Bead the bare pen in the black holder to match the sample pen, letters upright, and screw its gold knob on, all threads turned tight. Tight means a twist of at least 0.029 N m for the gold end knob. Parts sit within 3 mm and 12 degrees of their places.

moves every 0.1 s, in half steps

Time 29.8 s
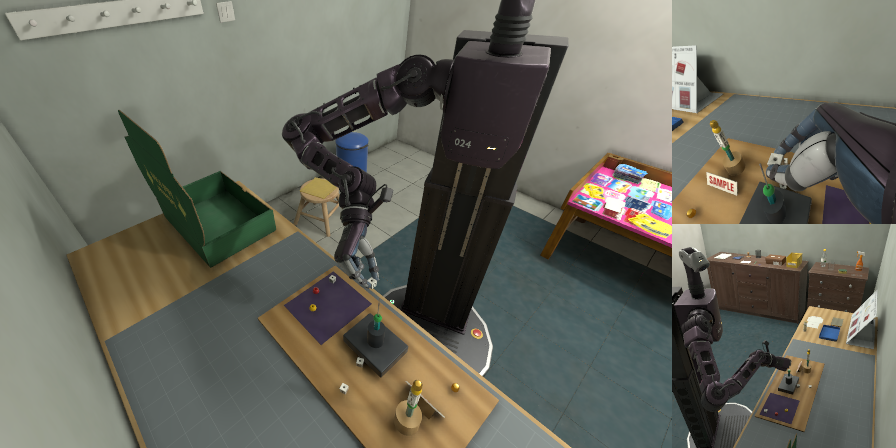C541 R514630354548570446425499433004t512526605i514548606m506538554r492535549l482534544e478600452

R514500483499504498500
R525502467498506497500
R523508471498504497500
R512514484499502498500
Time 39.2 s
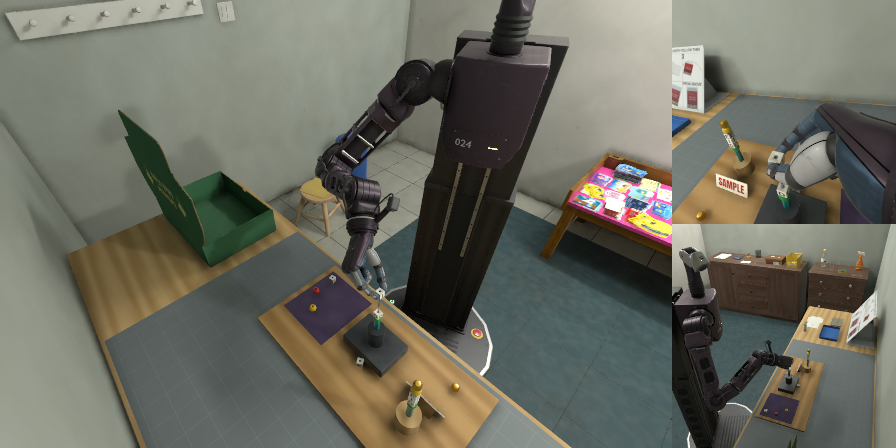C541 R518632349550568446427499432003t513527604i513550605m505537555r491536548l482535544e497626451

R503528501
R502542499
R502552499
R502546499
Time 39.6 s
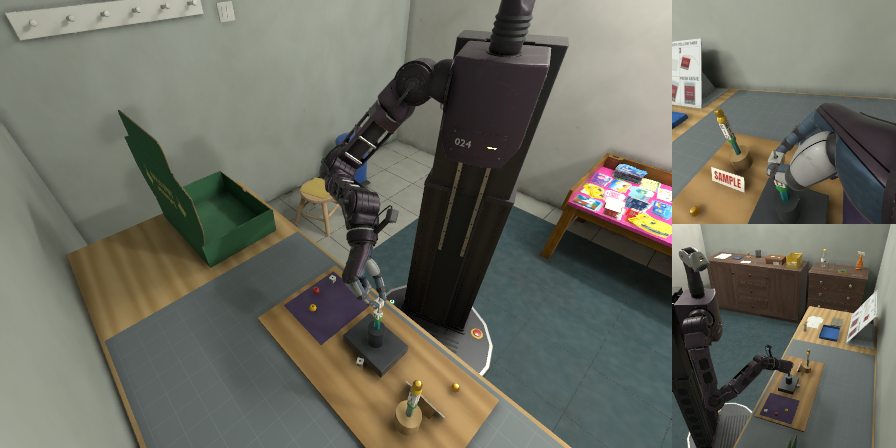C541 R518641349550568446427499432003t513527604i513550605m505537555r491536548l482535544e500628453

R502530499
R503514501
hold
R502500499
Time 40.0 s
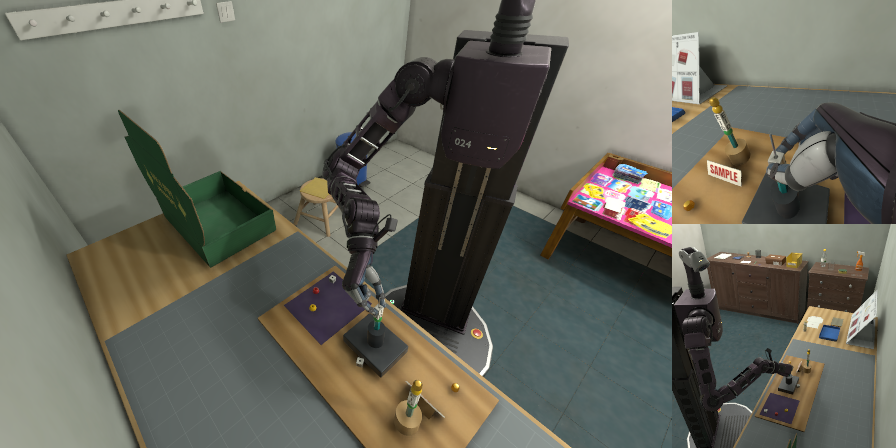C541 R518645349550568446427499432003t513527604i513550605m505537555r491536548l482535544e502629454

hold
hold
hold
Rt500504499i500497499
R502498499t501500500i500499500
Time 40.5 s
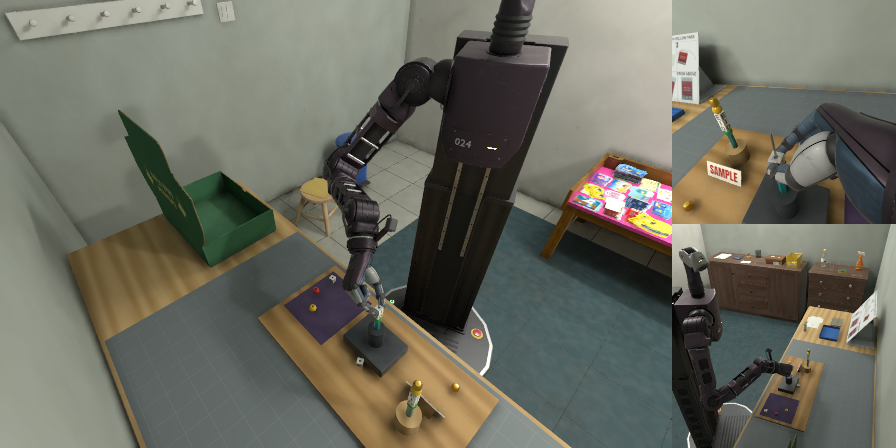C541 R518645349550568446427499432004t513527604i513550605m505537555r491536548l482535544e502629454

R502496499t500498500i500502500
R499496503t500496500i500504500
R481492520501496502500t500492500i500509500m500500502r500500501l500500501e471474521
R466490533500492504500r500500503l500498502e453456535
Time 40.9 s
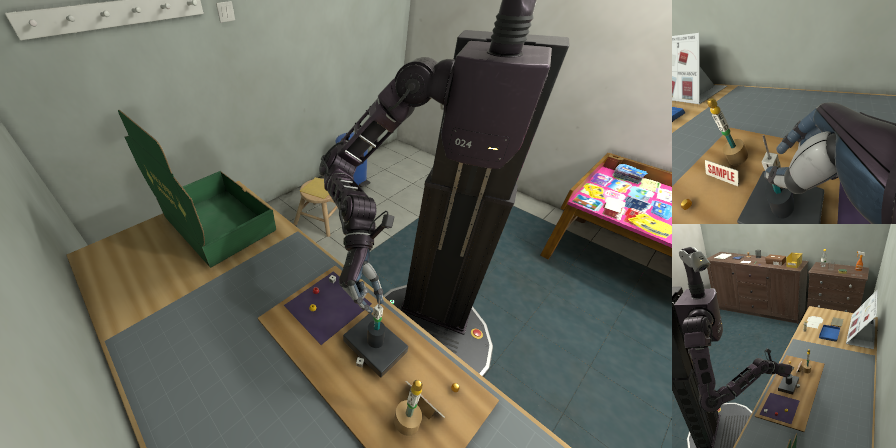C541 R517644350550568447428499431010t513523604i513554605m505537555r491536548l482535544e499627456

R471500521502482508500t500495500m500498504l500499502
R486512499501472511500m500498504r500500503l501498503
R494518485501468513500m500500505
R496520481502468515500m500501504r500500502l501499503
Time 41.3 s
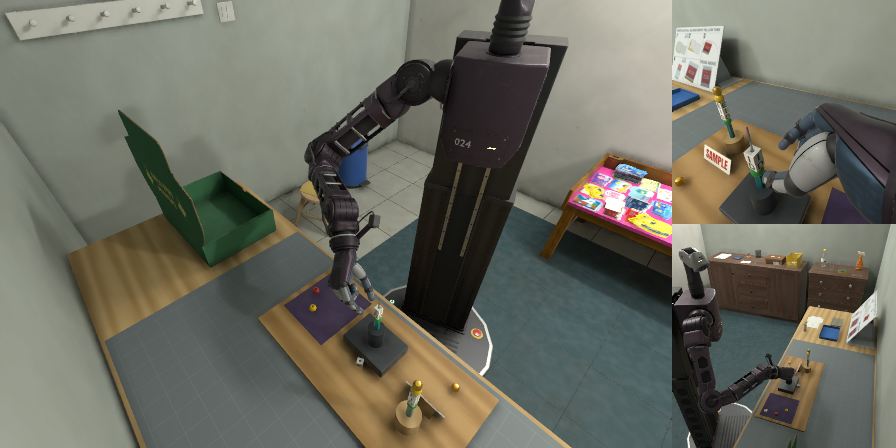C541 R512646352553573458443494418017t513518604i513560605m505536560r491535552l482533547e490618457

R496520484502466515500
R494520485502466515500r500500502
R494520485502466515500l500500501
R497518483502466515500l500500501
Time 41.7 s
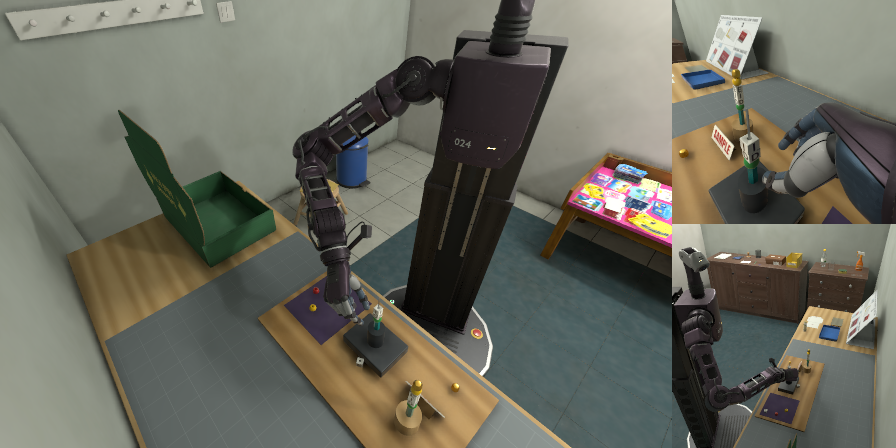C541 R511650349554579470463490408017t513518604i513560605m505537562r491535554l482532549e483611450

R497518483502466515500r500499501
R496520484502468515500
R496520484502468515500
R498518485502466515500r500499501
